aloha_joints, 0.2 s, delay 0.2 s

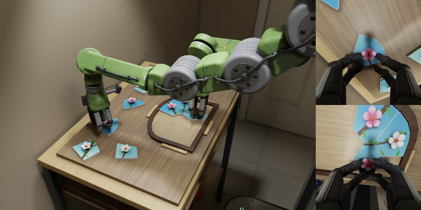R joints -33 -36 78 59 136 126 -110, 371 -2 886, -1 1 -100, 15 -99 -2, 13, tips 19 -15 146, 18 14 146, -18 5 142, -18 -6 142. L joints 1 42 11 41 143 114 107, 658 204 879, 0 0 -100, -82 57 -1, 33, tips 18 24 146, 18 -24 146, -18 -24 147, -18 24 146. Torso joints 763. Base. Camera 112 830 1566, 36 -71 -60, -90 -44 -2
[0.013, 0.730, 0.191, 0.708, 2.492, 1.985, 1.870, 0.26, 0.018, 0.024, 0.146, 0.018, -0.024, 0.146, -0.018, -0.024, 0.147, -0.018, 0.024, 0.146, -0.583, -0.623, 1.364, 1.032, 2.376, 2.207, -1.912, 0.11, 0.019, -0.015, 0.146, 0.018, 0.014, 0.146, -0.018, 0.005, 0.142, -0.018, -0.006, 0.142, 0.763, 0.000, 0.000, 0.000]

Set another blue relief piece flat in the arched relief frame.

[0.013, 0.733, 0.186, 0.704, 2.496, 1.978, 1.873, 0.26, 0.018, 0.024, 0.146, 0.018, -0.024, 0.147, -0.018, -0.023, 0.147, -0.018, 0.024, 0.146, -0.583, -0.620, 1.353, 1.033, 2.383, 2.196, -1.905, 0.00, 0.019, 0.001, 0.138, 0.020, -0.008, 0.135, -0.018, -0.009, 0.135, -0.018, 0.008, 0.136, 0.763, 0.000, 0.000, 0.000]
